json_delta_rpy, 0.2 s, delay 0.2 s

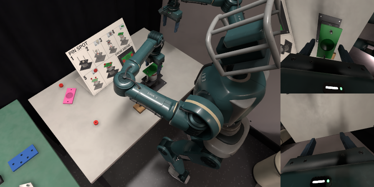R 513 -287 1027, 0 1 -100, 100 -9 0, 80. L 419 1 961, 0 1 -100, -100 10 0, 77. Base. Camera 1 602 1767, 37 -43 -83, -76 -65 0

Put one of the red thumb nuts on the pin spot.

{"left": {"position": {"x": 4.4, "y": 33.0, "z": 9.5}, "rotation": {"roll": 0.0, "pitch": 0.0, "yaw": 6.4}}}
